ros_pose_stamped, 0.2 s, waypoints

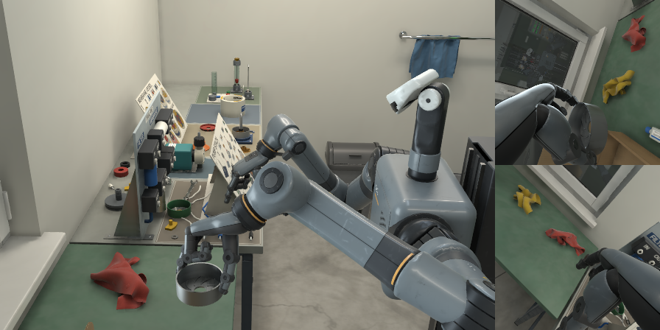R 460 -282 216, -1 0 -100, 97 23 -1, 71, tips 17 -13 122, 29 105 123, 6 44 75, -13 40 67. L 492 336 375, 22 37 -90, -92 38 -7, 51, tips 17 -2 124, 28 -95 125, 6 -45 63, -14 -43 56. Base. Camera 359 1126 949, 6 -91 -41, -100 -8 1
right_pose: {position: {x: 0.4598, y: -0.2816, z: 0.2157}, orientation: {x: -0.621, y: -0.784, z: 0.002, w: 0.003}}
right_gripper: {position: 0.0707}
right_thumb: {thumb_x: 0.0172, thumb_y: -0.0128, thumb_z: 0.1219}
right_index: {index_x: 0.0290, index_y: 0.1051, index_z: 0.1235}
right_middle: {middle_x: 0.0056, middle_y: 0.0438, middle_z: 0.0750}
right_ring: {ring_x: -0.0131, ring_y: 0.0400, ring_z: 0.0667}
left_pose: {position: {x: 0.4920, y: 0.3363, z: 0.3753}, orientation: {x: -0.551, y: 0.805, z: 0.091, w: 0.199}}
left_gripper: {position: 0.0513}
left_thumb: {thumb_x: 0.0166, thumb_y: -0.0019, thumb_z: 0.1238}
left_index: {index_x: 0.0279, index_y: -0.0946, index_z: 0.1251}
left_middle: {middle_x: 0.0056, middle_y: -0.0448, middle_z: 0.0631}
left_ring: {ring_x: -0.0135, ring_y: -0.0427, ring_z: 0.0565}
base: {forward: 0.0000, left: 0.0000, turn_left: 0.000}

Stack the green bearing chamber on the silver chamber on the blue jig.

right_pose: {position: {x: 0.4839, y: -0.2878, z: 0.1992}, orientation: {x: -0.682, y: -0.731, z: -0.016, w: -0.001}}
right_thumb: {thumb_x: 0.0170, thumb_y: -0.0125, thumb_z: 0.1221}
right_index: {index_x: 0.0283, index_y: 0.1053, index_z: 0.1234}
right_middle: {middle_x: 0.0056, middle_y: 0.0439, middle_z: 0.0752}
right_ring: {ring_x: -0.0131, ring_y: 0.0400, ring_z: 0.0662}
left_pose: {position: {x: 0.4921, y: 0.3366, z: 0.3760}, orientation: {x: -0.553, y: 0.804, z: 0.093, w: 0.199}}
left_gripper: {position: 0.0354}
left_thumb: {thumb_x: 0.0192, thumb_y: -0.0254, thumb_z: 0.1234}
left_index: {index_x: 0.0261, index_y: -0.0726, index_z: 0.1253}
left_ring: {ring_x: -0.0134, ring_y: -0.0428, ring_z: 0.0564}
